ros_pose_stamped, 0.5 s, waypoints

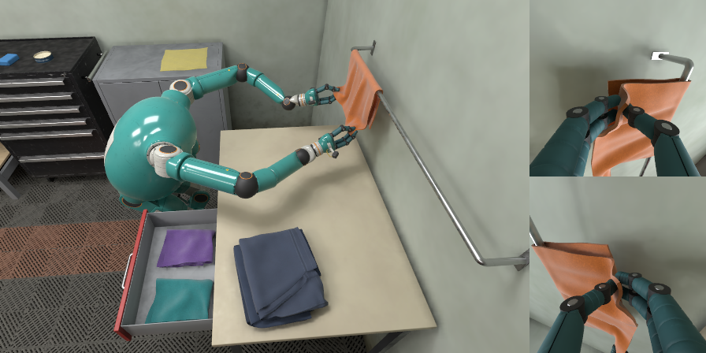R 835 -139 1026, 91 26 33, 33 1 -94, 0, tips 0 -7 146, 12 5 147, -12 4 147. L 833 127 1039, 92 -20 34, -34 1 94, 0, tips 0 12 146, 12 -4 147, -12 -4 148. Base. Camera 409 -1070 1802, 5 67 -74, 100 -7 0
right_pose: {position: {x: 0.8347, y: -0.1393, z: 1.0262}, orientation: {x: -0.478, y: 0.330, z: -0.516, w: 0.630}}
right_gripper: {position: 0.0000}
right_thumb: {thumb_x: 0.0000, thumb_y: -0.0070, thumb_z: 0.1456}
right_index: {index_x: 0.0115, index_y: 0.0046, index_z: 0.1467}
right_middle: {middle_x: -0.0115, middle_y: 0.0045, middle_z: 0.1468}
left_pose: {position: {x: 0.8330, y: 0.1270, z: 1.0391}, orientation: {x: 0.459, y: 0.348, z: 0.532, w: 0.621}}
left_gripper: {position: 0.0000}
left_thumb: {thumb_x: 0.0000, thumb_y: 0.0118, thumb_z: 0.1463}
left_index: {index_x: 0.0115, index_y: -0.0037, index_z: 0.1472}
left_middle: {middle_x: -0.0115, middle_y: -0.0042, middle_z: 0.1479}
base: {forward: 0.0000, left: 0.0000, turn_left: 0.000}

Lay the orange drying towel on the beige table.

right_pose: {position: {x: 0.6802, y: -0.1402, z: 1.1567}, orientation: {x: -0.553, y: 0.420, z: -0.437, w: 0.572}}
right_thumb: {thumb_x: 0.0000, thumb_y: 0.0171, thumb_z: 0.1315}
right_index: {index_x: 0.0115, index_y: -0.0136, index_z: 0.1367}
right_middle: {middle_x: -0.0115, middle_y: -0.0147, middle_z: 0.1367}
left_pose: {position: {x: 0.6803, y: 0.1294, z: 1.1646}, orientation: {x: 0.539, y: 0.433, z: 0.454, w: 0.563}}
left_thumb: {thumb_x: 0.0000, thumb_y: -0.0143, thumb_z: 0.1318}
left_index: {index_x: 0.0115, index_y: 0.0167, index_z: 0.1360}
left_middle: {middle_x: -0.0115, middle_y: 0.0173, middle_z: 0.1362}
base: {forward: 0.0001, left: 0.0000, turn_left: 0.000}
